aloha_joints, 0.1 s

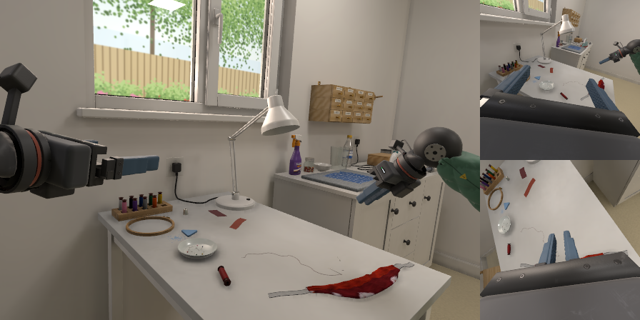R joints -2 60 29 125 -119 87 38, 629 -606 180, 68 0 -73, -26 -94 -24, 16. L joints 49 32 -34 123 -113 45 -2, 723 -14 311, 44 -89 -7, -90 -43 -9, 110. Torso joints 484. Camera 281 130 380, 75 -65 -16, -65 -76 6
[0.855, 0.564, -0.599, 2.155, -1.965, 0.791, -0.034, 1.00, -0.027, 1.047, 0.508, 2.184, -2.071, 1.514, 0.660, 0.15, 0.484]

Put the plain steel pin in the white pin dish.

[0.855, 0.564, -0.599, 2.155, -1.965, 0.790, -0.035, 1.00, 0.020, 1.117, 0.376, 2.154, -2.062, 1.586, 0.796, 0.15, 0.484]
